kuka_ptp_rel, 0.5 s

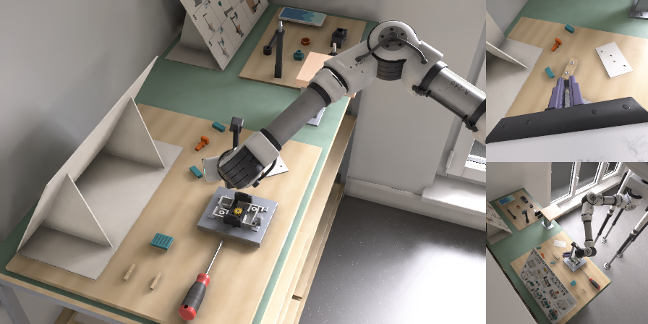R joints 31 104 -113 95 -119 90 124, 858 -29 945, 41 -61 -68, -83 -55 -1, 10. Torso joints 677. Base. Camera 500 813 1841, 25 -67 -70, -94 -34 0

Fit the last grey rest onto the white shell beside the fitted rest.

PTP_REL {A1 -5.99, A2 1.48, A3 -0.47, A4 1.52, A5 14.87, A6 12.62, A7 20.46}
GRIP(0.0)
